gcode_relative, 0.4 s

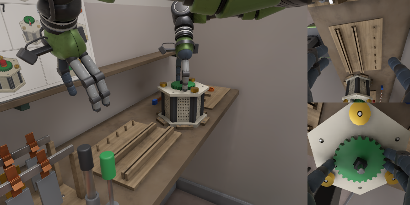R 447 14 137, 2 -2 -100, 58 -81 3, 79, tips 0 -48 145, 12 48 146, -12 49 146. L 475 402 202, -3 -21 -98, 99 -14 0, 99, tips 0 59 146, 12 -58 147, -12 -57 147. Base. Camera 102 666 351, 55 -75 -36, -81 -58 -3

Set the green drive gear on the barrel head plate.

T1 G91 G1 X-0.2 Y0.3 Z5.9 A0.0 B0.0 C0.0 S93.1
T1 M100 (thumb) 0.0 -9.8 0.0
T1 M100 (index) 0.0 7.7 0.0
T1 M100 (middle) 0.0 7.7 0.0
T2 G91 G1 X0.0 Y0.0 Z0.0 A0.0 B0.0 C0.0 S99.7
